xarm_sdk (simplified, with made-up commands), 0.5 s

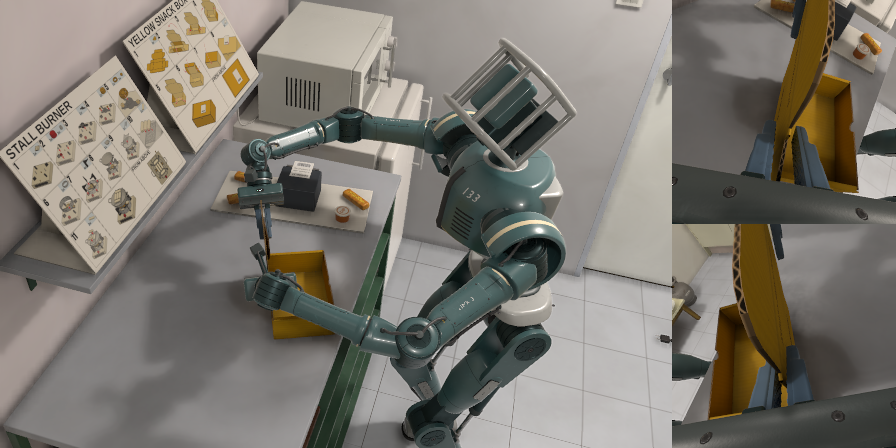R 573 -87 173, -4 77 -64, 100 0 -7, 7. L 577 84 174, -5 -77 -64, -100 1 7, 18. Base. Camera 666 1218 1308, -16 -75 -64, -99 16 5
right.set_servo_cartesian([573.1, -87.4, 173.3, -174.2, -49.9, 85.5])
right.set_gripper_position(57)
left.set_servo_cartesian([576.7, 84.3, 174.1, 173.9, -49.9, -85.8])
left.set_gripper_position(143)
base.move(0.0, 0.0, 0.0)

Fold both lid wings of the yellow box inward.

right.set_servo_cartesian([573.2, -87.9, 173.2, -174.2, -49.9, 85.3])
right.set_gripper_position(39)
left.set_servo_cartesian([578.0, 99.2, 174.3, 174.7, -49.7, -86.1])
left.set_gripper_position(220)
